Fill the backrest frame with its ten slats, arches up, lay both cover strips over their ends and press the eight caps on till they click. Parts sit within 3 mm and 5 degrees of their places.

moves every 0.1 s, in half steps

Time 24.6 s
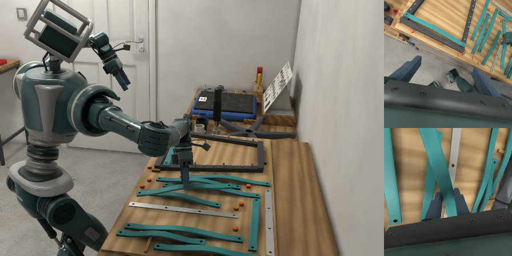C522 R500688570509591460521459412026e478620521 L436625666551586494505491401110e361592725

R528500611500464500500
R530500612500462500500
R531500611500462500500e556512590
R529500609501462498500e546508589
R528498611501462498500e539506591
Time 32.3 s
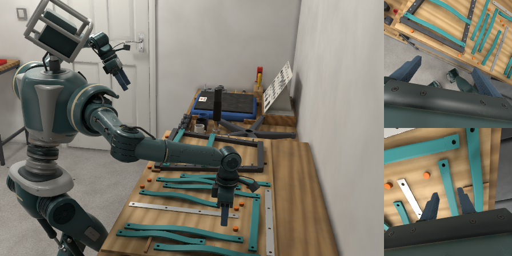C522 R531689520499600500484500401040e459618506 L436625667551586494505490401110e361592725

hold
R499500502500500500494
R487502503
R472504506
R446508510
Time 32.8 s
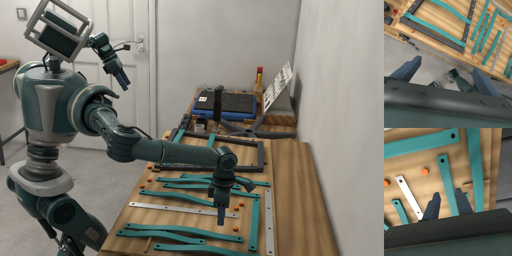C522 R527689520500600500484500401034e456617505 L436625666551586494505490401110e361592725

R422512513
R409518516e429494476
R411522517e431496480
R429528514e450496488
R448530509e471494494
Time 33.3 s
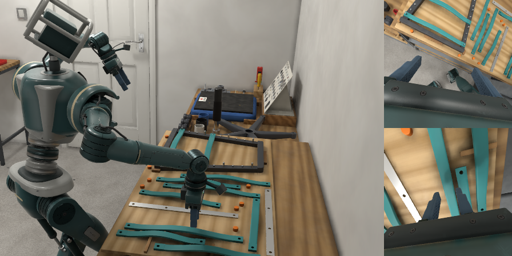C522 R506695524500600499484499401034e440615500 L436625666551586494505490401110e361592725

R472532506e487502497
R492528501
R500516500
hold
R500500500
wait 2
